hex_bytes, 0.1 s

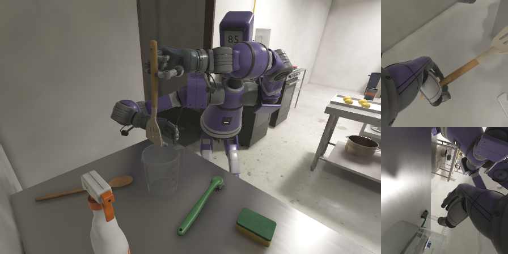R -71 387 644, 60 36 -71, 76 4 65, 27, tips 15 26 124, 21 68 126, 4 68 126, -12 69 122. L -95 96 487, -49 8 -87, 87 14 -48, 4, tips 18 -33 106, 18 -59 107, 6 -45 63, -10 -43 56. Camera 500, 1 45 90, 100 -2 0

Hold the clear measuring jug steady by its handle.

81880C8127EF7C37B0B688008008008008008008008008008008008008097E77FF81C800862FFF800800800800800800800800800800800800
